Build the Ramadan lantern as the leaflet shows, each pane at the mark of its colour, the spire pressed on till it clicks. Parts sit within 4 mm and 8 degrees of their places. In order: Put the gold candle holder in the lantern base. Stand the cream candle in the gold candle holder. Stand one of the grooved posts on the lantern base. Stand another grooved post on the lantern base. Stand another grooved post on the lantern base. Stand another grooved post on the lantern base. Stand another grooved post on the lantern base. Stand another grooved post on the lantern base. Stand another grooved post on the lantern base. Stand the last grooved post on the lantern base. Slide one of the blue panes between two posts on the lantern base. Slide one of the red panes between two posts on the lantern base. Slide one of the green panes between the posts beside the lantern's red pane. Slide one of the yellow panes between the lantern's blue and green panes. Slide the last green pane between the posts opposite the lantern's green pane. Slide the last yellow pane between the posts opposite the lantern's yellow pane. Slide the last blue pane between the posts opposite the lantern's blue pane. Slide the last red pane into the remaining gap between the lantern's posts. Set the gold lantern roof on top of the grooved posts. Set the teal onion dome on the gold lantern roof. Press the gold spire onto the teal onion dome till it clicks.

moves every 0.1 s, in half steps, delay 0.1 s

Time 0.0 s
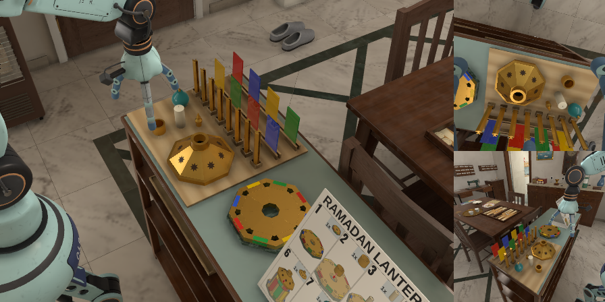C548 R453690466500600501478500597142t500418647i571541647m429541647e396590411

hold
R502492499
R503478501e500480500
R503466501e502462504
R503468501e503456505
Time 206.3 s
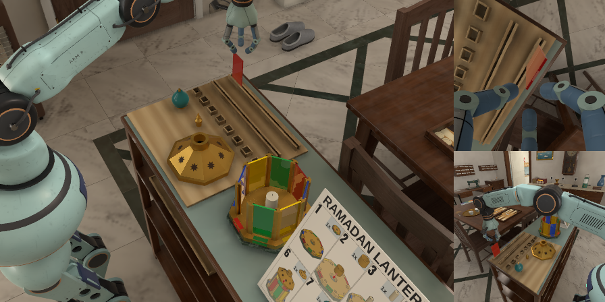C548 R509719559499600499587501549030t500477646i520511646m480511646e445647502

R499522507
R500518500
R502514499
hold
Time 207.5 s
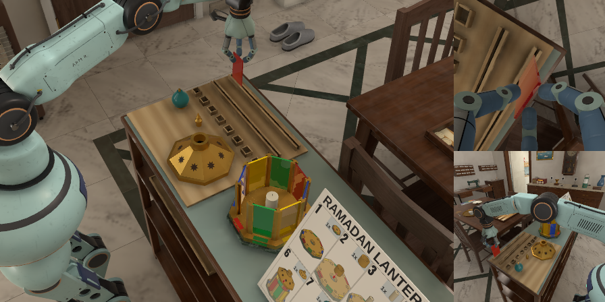C548 R509731562500600500587500550022t500481646i517510646m484510646e446653504

R500504500t500499500i500499500m500499500
Rt500504499i494497498m506497498
Rt500503501i498499501m502499501
Rm503499501
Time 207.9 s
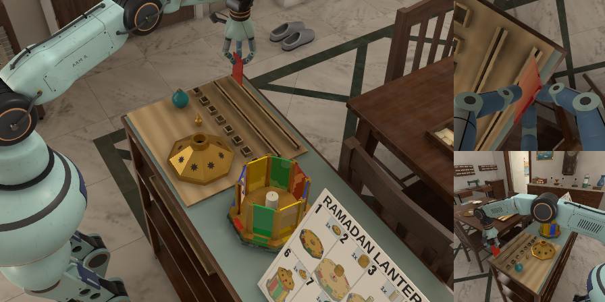C548 R509732562500600500587500550017t500483646i514508645m486508645e446653504

Rt500503501i498499502m502499502
Rt500505500i497498501m503498501
Rt500505500i496498500m504497500
Rt500505500i495497500m505497500
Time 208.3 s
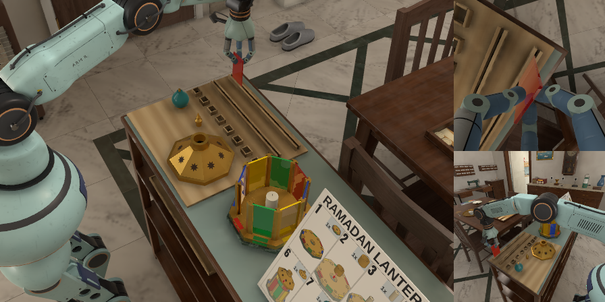C548 R509732562500600500587500550009t500488647i511507647m489506647e446653505

Rt500500499i495497499m506496499
Rt500500499i500499499m506496499
R500500500t500505498i496497497m505496497
Rt500511496i490494494m509494493
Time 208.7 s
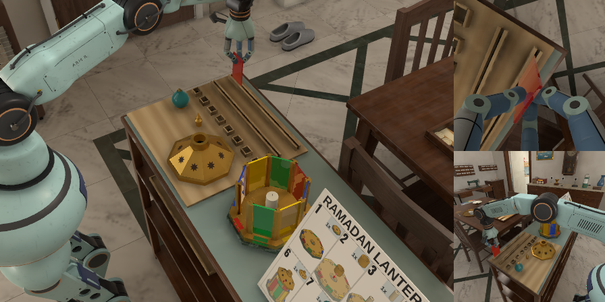C548 R509732562500600500587500550005t500487647i509505646m493505648e446653504

Rt500516493i484491490m514491489
Rt500515492i484490490m515490489
Ri486490490
Rm515489489
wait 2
R500484500
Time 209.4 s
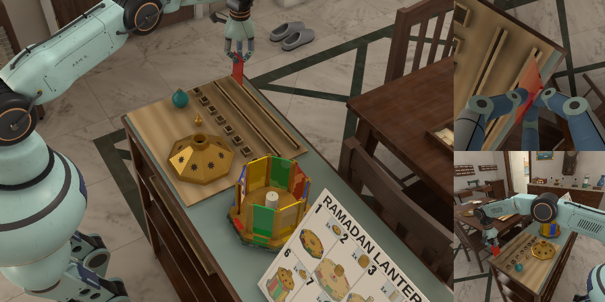C548 R509732562500600500587500550001t500490647i506505646m494505646e446653504

R501466497
R501448488
R501442470
R501440439
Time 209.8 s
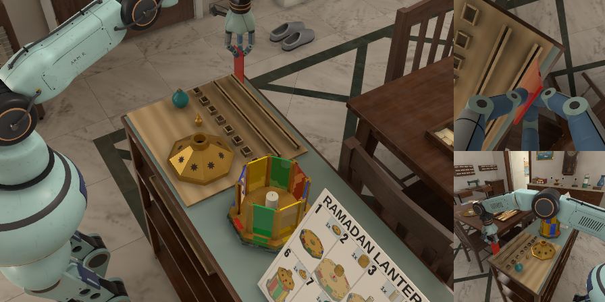C548 R509722559500600500587500550001t500490647i506505645m494505646e445645502

R499442409
R498448389
R499454382500502500500
R500460379t500514492i487490491m514489489
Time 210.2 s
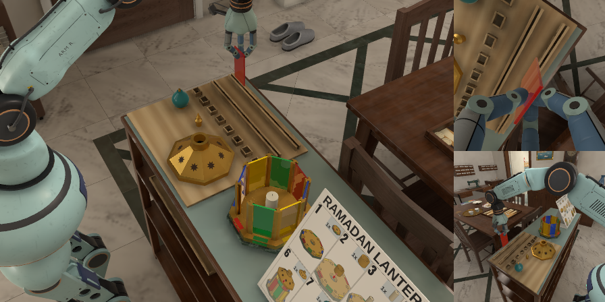C548 R509712540500600500587499549001t500490647i506505645m494505646e442627492

R500464379499502503500
R500466379499504503500
R501468377
R501472377498502501500
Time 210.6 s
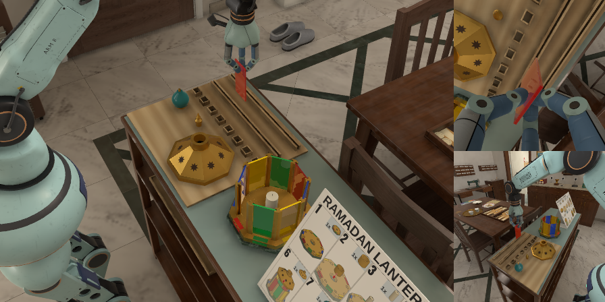C548 R509703510500600501588499547001t500490647i506505646m494505646e437609473

R501474377
R501474377498502501500
R500476379
R501478377498502501500
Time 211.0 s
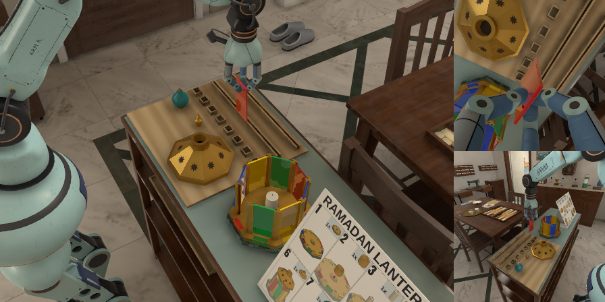C548 R509699487500600501589499546001t500490647i506505645m494505646e433603464

R501478377497504499500
R501480377t500515492i488490492m513489491
R501482377498502501500
R501486377498502501500
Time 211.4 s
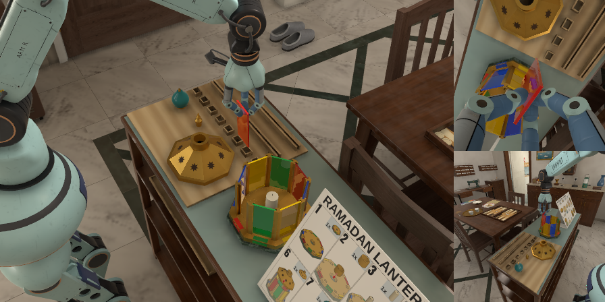C548 R509694460501600500589499545001t500490647i506505646m494505646e429598453

R502488378
R500492393
R500496411
R500502433498502501500
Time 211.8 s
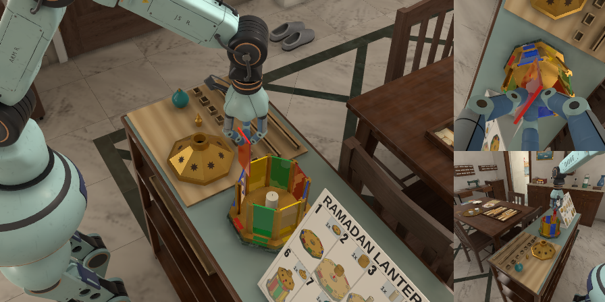C548 R509692435500600500590499544001t500490647i506505646m494505646e429597444

R502504450
R502508468
R502512481
R500512491
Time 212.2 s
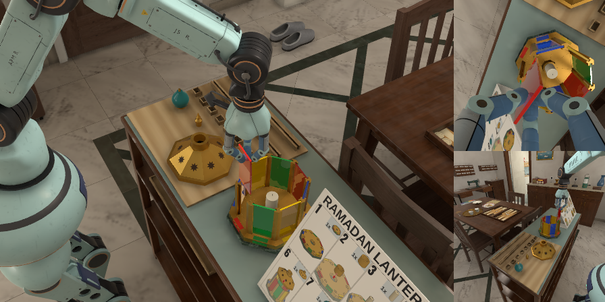C548 R509694425500600500590500543001t500490647i506505646m494505646e430598439

R499510498
R500508500
hold
R500500500
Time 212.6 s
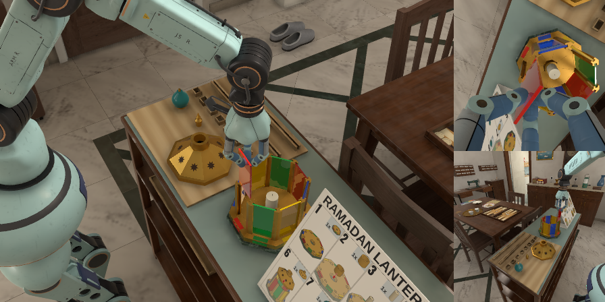C548 R509695424500600500590500543001t500490647i506505646m494505646e431599439

Rt500516491
hold
R500504500501498502500
R502508499500498504500
R502510499499498503500
R500508500
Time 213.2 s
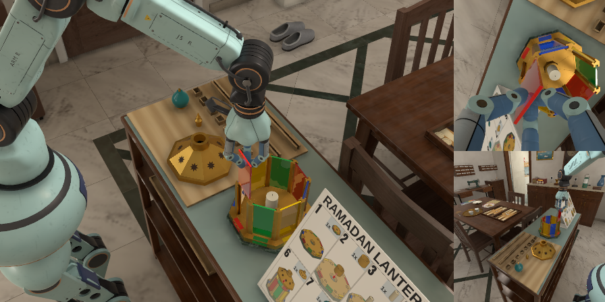C548 R510697424498600500590502544001t500490647i506505646m494505646e432600439

R498508501
R500508500
R500510500
R500510500
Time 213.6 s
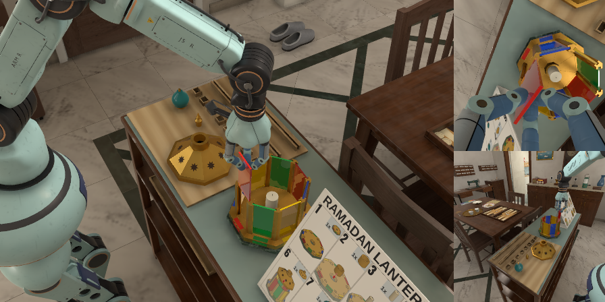C548 R510698424498600499589502545001t500490647i506505646m494505646e433600439

R500506500
hold
hold
R500516500
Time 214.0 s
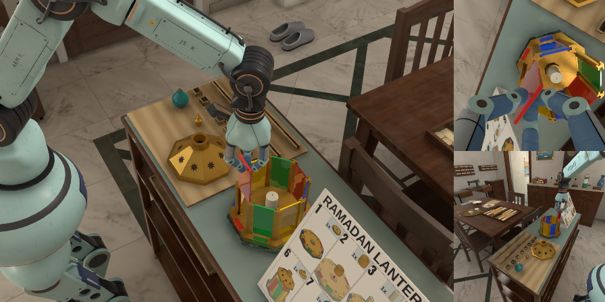C548 R510700424498600499589502545001t500490647i506505646m494505646e433600439

R500536500
R500556500t500516490i489491492m512488490
R500566500
R500572500
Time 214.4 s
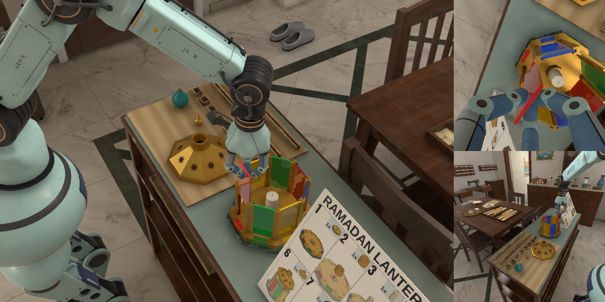C548 R510709424498600499589502545001t500490647i506505646m494505646e438604438

R500570500
R500560500
R498546501
R498532501
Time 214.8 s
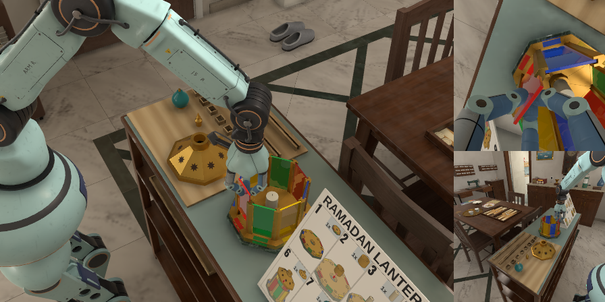C548 R510723424498600499589502545001t500490646i506505646m494505646e443608438

R500520500
hold
Rt500517490i489491493m512489491
hold
